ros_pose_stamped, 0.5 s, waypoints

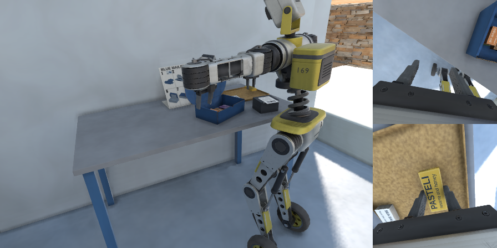R 503 -446 52, 0 0 -100, -40 -92 0, 39. L 303 277 183, 17 0 -99, 0 -100 0, 70. Base. Camera -431 1036 575, 69 -59 -42, -68 -73 -8
right_pose: {position: {x: 0.5031, y: -0.4456, z: 0.0517}, orientation: {x: -0.979, y: 0.203, z: 0.001, w: 0.000}}
right_gripper: {position: 0.0389}
left_pose: {position: {x: 0.3029, y: 0.2766, z: 0.1833}, orientation: {x: -0.996, y: -0.002, z: -0.086, w: 0.000}}
left_gripper: {position: 0.0701}
base: {forward: 0.0000, left: 0.0000, turn_left: 0.000}

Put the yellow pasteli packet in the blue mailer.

right_pose: {position: {x: 0.4768, y: -0.3516, z: 0.1073}, orientation: {x: -0.985, y: 0.164, z: 0.054, w: -0.017}}
right_gripper: {position: 0.0258}
left_pose: {position: {x: 0.3027, y: 0.2768, z: 0.1833}, orientation: {x: -0.996, y: -0.002, z: -0.086, w: 0.000}}
